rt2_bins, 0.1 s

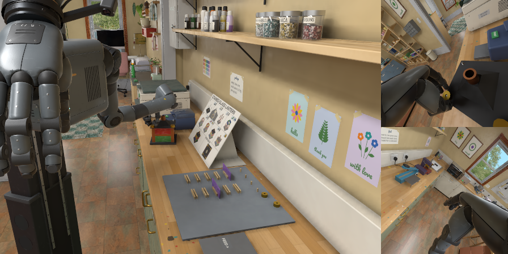R 479 -499 530, -1 0 -100, 50 -87 0, 96, tips 17 -13 122, 29 106 123, 6 107 125, -18 107 121. L 5 705 123, 0 0 -100, 97 -26 0, 26, tips 17 -25 123, 25 -68 124, 6 -68 125, -13 -40 67. Base. Camera 740 -762 660, -31 89 -32, 94 33 0

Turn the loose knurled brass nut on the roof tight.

0 128 128 128 128 128 128 0 128 128 128 128 128 128 128 128 128 128 128 128 122 125 128 128 128 128 185 128 128 128 128 128 128 128 128 128 128 128 128 128 128 128
